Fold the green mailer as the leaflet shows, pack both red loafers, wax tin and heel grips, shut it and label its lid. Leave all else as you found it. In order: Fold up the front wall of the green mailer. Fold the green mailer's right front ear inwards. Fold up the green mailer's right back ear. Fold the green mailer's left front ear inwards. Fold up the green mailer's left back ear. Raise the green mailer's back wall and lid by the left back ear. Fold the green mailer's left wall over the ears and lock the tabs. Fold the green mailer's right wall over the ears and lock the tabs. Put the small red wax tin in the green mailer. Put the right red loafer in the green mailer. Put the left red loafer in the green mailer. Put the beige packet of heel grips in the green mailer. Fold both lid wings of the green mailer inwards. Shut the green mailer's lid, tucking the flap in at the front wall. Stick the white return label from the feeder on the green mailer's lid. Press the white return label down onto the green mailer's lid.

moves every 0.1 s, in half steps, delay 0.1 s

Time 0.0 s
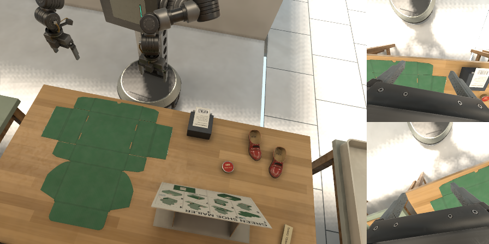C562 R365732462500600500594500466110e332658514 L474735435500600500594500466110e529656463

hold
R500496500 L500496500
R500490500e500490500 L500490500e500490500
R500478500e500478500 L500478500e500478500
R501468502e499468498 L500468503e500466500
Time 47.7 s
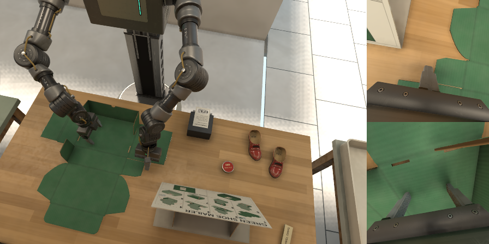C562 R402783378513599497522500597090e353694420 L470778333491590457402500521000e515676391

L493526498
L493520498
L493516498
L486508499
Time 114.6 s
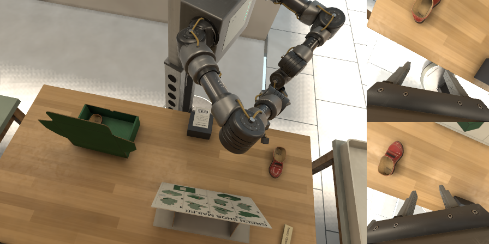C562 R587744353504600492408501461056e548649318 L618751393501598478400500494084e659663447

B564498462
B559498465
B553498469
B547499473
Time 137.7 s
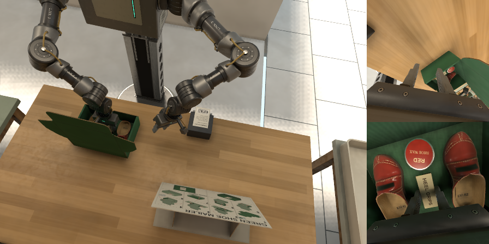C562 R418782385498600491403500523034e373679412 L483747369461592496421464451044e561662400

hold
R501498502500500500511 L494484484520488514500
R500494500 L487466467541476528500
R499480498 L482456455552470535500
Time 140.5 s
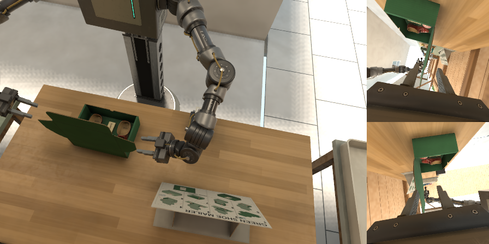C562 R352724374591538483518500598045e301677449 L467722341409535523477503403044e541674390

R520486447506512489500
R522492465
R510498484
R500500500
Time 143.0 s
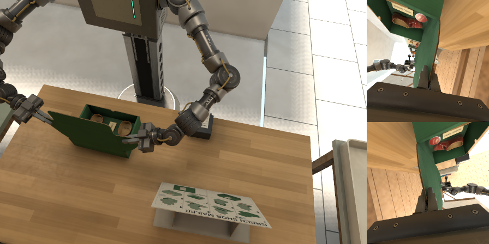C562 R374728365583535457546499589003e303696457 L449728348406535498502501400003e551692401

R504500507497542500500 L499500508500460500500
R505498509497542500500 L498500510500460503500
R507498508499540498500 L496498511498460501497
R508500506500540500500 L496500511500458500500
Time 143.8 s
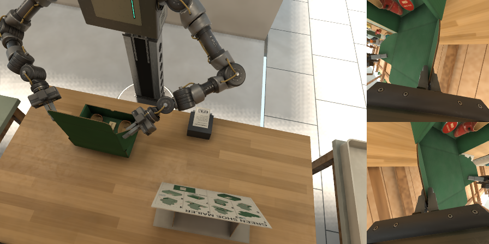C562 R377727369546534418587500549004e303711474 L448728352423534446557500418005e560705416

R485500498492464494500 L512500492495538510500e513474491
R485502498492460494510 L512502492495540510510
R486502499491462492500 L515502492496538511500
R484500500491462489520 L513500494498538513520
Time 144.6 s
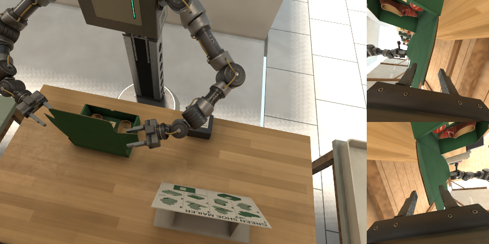C562 R371728368584516449552500585069e303705465 L452728348402516491509500400068e554699407

R518496479493464483500 L472496490500536521500
R530494474493466483516 L462496490502534520516
R543494473494474487500 L449496494502526514500
R550496478496482493500 L446496502501518507500
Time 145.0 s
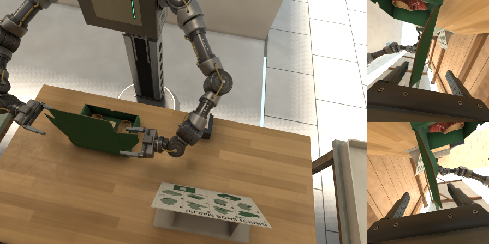C562 R376727363596502470530500596100e313700447 L446727346401502516484500401100e536697396

R551500498 L452498521
R551498516 L461496537
R552500529500504500500 L466500549500496500500
R555498526499508498496 L463498549498492501497
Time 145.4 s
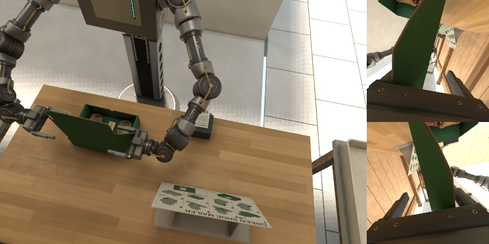C562 R386727363597500476524501597100e316704446 L437727351402500521479500402100e534700396

R558502518497508500500e499534533 L458502543496492501500
R559502512496508501486e506528519 L454502535496492501500
R553502509491506502500 L455504531493494504489
R547504512486506502487 L464506532487494503476
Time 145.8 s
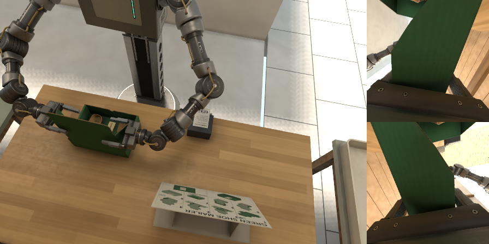C562 R398727367596500471529503596086e317710451 L428727359401500516484497401090e536707401

R535508522479504503500 L481508533478496506500
R525514534471502507495 L497512540470498508494
R517520541465500509500 L504518544465502509500
R516524542463498509500 L504522547463502509494
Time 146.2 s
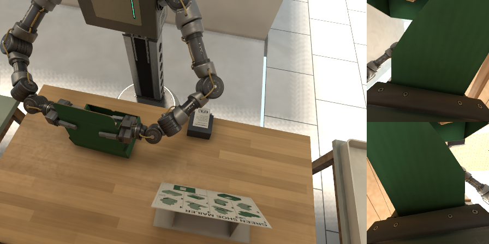C562 R403729371595499468532517593074e317713455 L425729365401498513487483402075e538710404

R516528542460498509500 L503526546460502509500
R514532541460498509495 L503530546461502507500
R514534541461498510500 L503532543461504507500e509504508
R513536539463498509500 L502534541463504506500e507502505
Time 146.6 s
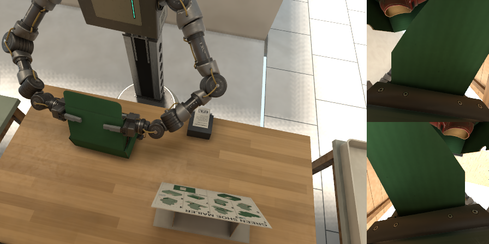C562 R405734380595496469529548583073e315716461 L428735375401495514490452413074e542713409

R513538539461496510500 L503536540461504507500e504502505
R512536535464496510527 L503534540464504505526e502504506
R510524523477498507500 L501522526477504501500
L498510513
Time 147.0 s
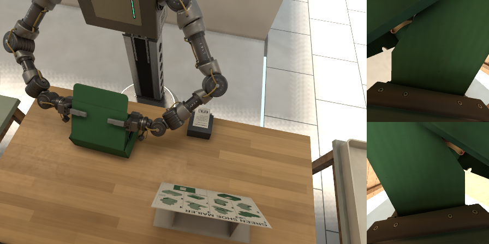C562 R407741387596495472524569568073e315718464 L429742382402495517492431428078e544713410

R501504502498498501500
hold
R500500500
R494500502 L504502499
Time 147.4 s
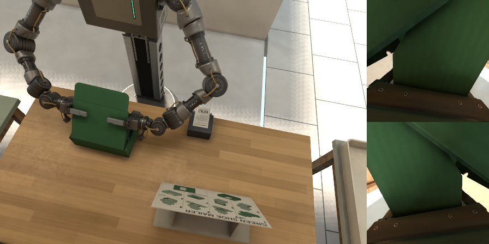C562 R407742388596495472523571567100e315718463 L429742383402495518491430430100e543713410

R464508516501496504500 L538508498499506496500
R429514531502492509500 L573512495498510491487
R404510533502492509500 L567506492
R405496528504496505496 L536498492500504497475
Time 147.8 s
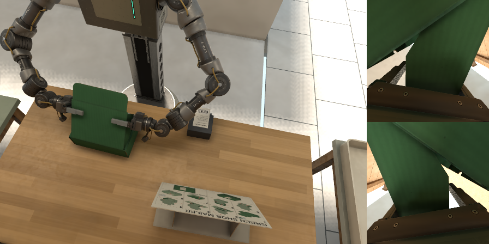C562 R398744392597499476518571569100e308712467 L438744382402499522485429431097e549708410

R429468517513502502500
R457444509524504503486
R480424502532506504500
R490416501535506504489 L500500500497500500493
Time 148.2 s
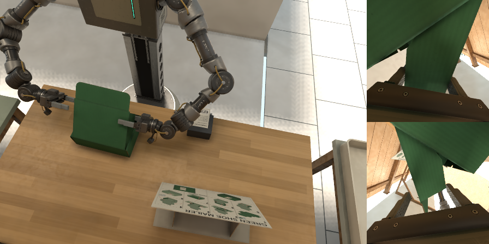C562 R385736395597505475517562576086e299704473 L441743381403500523484430431080e549708410

R492412499535508504500e468450512 L502500499497500500504
R492414499537508505485
R492414499537508505500 L500500500
R494420500534506502500
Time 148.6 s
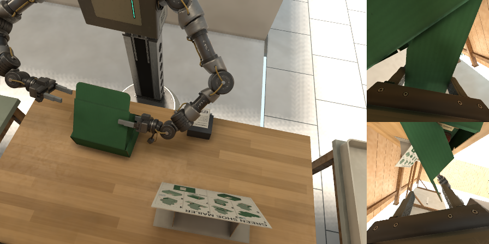C562 R383721395595514472520544588061e294696475 L441743381403499523484430431080e549708410

R496448498523504501500
R498480501
hold
R500500500
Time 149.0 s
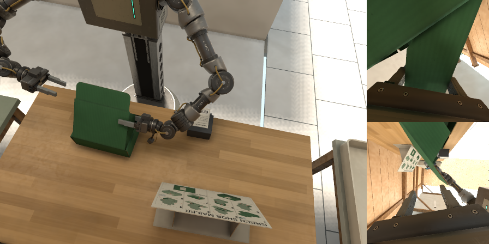C562 R382710395594520472522529593060e292691475 L441743381403499523484430431080e549708410

hold
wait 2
L498498501
hold
hold
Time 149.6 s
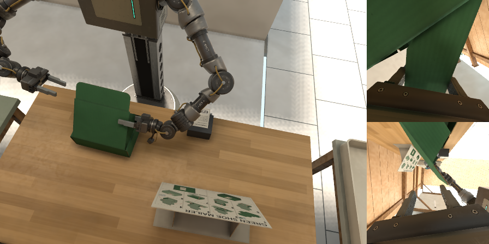C562 R382710395594520472522529593060e292691475 L441743381403500523484430431080e549708410

hold
R546500492507500499500
R592500481513502497500
R615500479516502497500
R600506484516502497500
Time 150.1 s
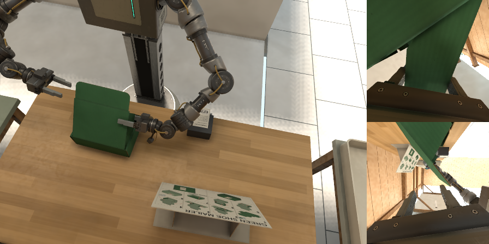C562 R394710392594520472523523595060e298696466 L440743381403500523484430431080e549708410

R571522505
R538538525504500499500
R516548531e503522516
R508554525
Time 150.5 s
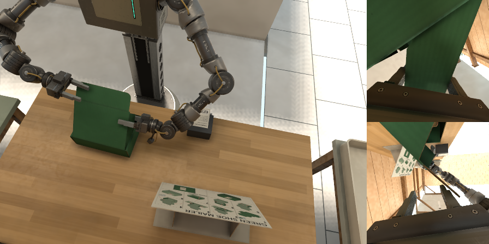C562 R407714393594521473523517596060e302701462 L441743381403499523484429431080e549708409

R505558514
R503562503
R499554490
R494548481498502501500
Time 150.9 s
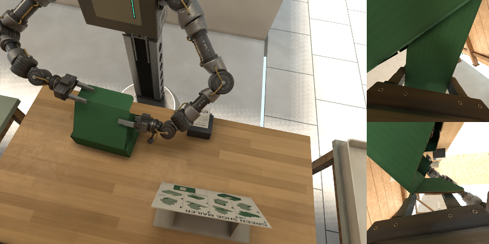C562 R408724397594520474523516596060e303705465 L441743381403500523484428432080e549708409

R490542474
R489536470497502503494
R492526473493502504500
R493518483490502504487 L500500500502500499510
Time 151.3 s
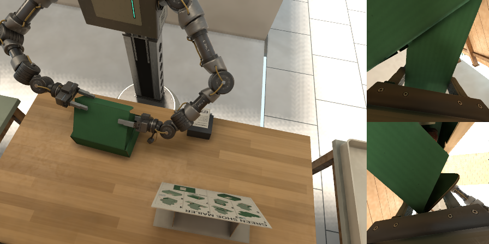C562 R407733391594520474523517596057e307708463 L441743381403500523484429431080e549708410

R496510493 L501500502502500499506
R497510500495502504496 L508500501500502500520
R498508501 L547500490
R498508504497500503500 L588498479499500498509
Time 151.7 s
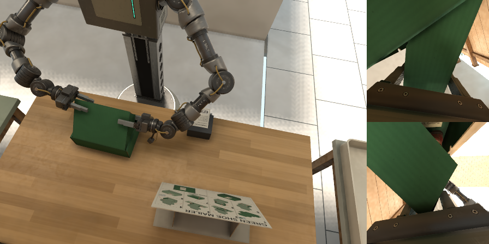C562 R407734390594519472524522595046e307709463 L441743381403499523484429431095e550708410

R501516510490500506500 L603482481497496497500
R502526517482502510497 L597470492495492497494
R503536521475502511500 L594478516489482494500
R503540524474502512500 L594498535484470490485
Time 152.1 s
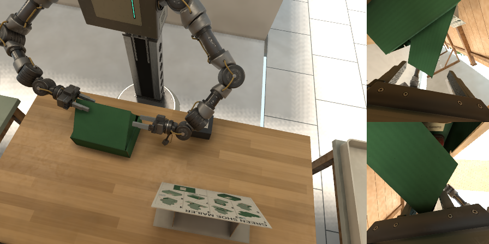C562 R407736392593521470523530593045e307710465 L460740378402502520485428432104e561700414

R503542524472504514500 L596508546479464489500
R504540523471504515494 L598508547477464489490
R503538521472504514500 L598508547475464487500
R503536519478502511496 L596508549477464489491
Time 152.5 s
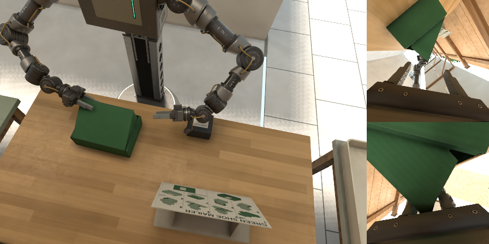C562 R409745397590522463521552583041e307714472 L483740387401512493495419442079e584687438

R502528514495502507500 L597508550478464487500
R501518507514502501500 L599508549478462487491
R501512507530502498500e498492489 L600508548477462489500
R501512507537502494511e498490486 L600508548477464489491
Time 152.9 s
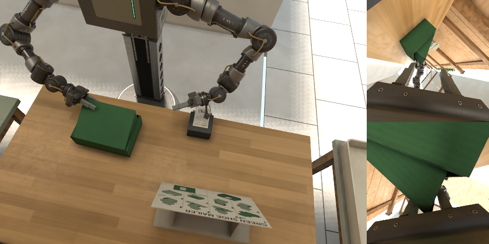C562 R409750400589524461520555581039e307716473 L501742396407517468499411454061e591676447

R502514511540500491500 L599508546477464489500
R502514514542500490523 L600508548477464489490
R502514514540500491500 L602508549477464489500
R502514511539500493504 L596506546477464489491
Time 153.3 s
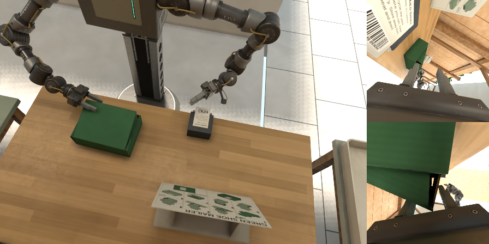C562 R410752402590529469524526594063e308714471 L525743407422517440501404471042e594670454

R502510509529500493500 L570506534483474493500
R501506504517500495500 L540504521489484496500
R501506504510500499500 L522504513493490498500
R500504503509500498500 L519502510496492498500
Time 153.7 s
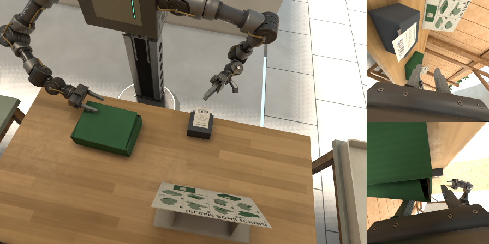C562 R410754404592530474524509597065e308715470 L537744413434515427499402481033e594674457

R500502503509500498500 L519502510496492498500
R500504503509500498500 L519502510494492500500e501512523
R501504502509500498500 L522502513495492497500e504508531
R501504502510498499500 L523502514495492497500e503506534
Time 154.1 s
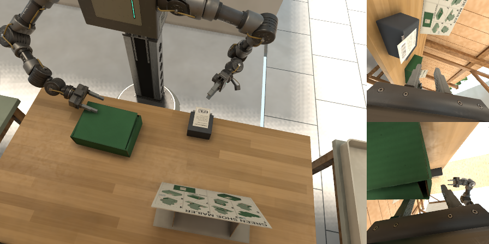C562 R410755404592530476525503597065e309715469 L542744416439512422499401485033e594676461

R500504503510498499500 L523500511495492497495e503504534
R500508503513500497500 L517500507e502502527
R501514504517500495500
R501518504517500495500 L500500500500498500500
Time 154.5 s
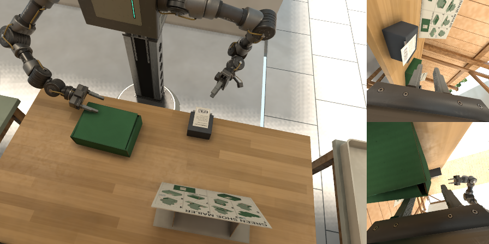C562 R410756405593530479524494597065e309715468 L546744418442511419498401488028e595677466

R500518503513500499494
R487494501505500512500
R470460497498498528487
R456448486498496537500
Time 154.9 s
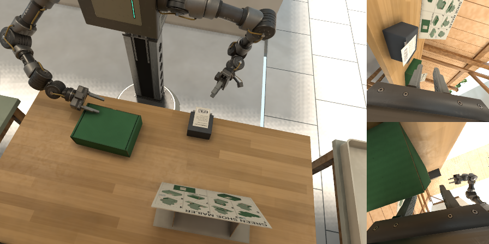C562 R409758406592533481524487596059e309715468 L546744418443511419498401488028e595677467

R450456477500496540503
R448470468503498540500
R447480461503498540505
R445482458503498540500
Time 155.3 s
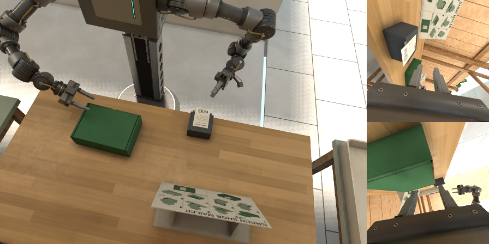C562 R398748400578560483525495597056e303698457 L546744418443511419498401488028e595677467

R443482459505498539504
R443484459506498540500
R443484459505498539500
R462488472502498527500
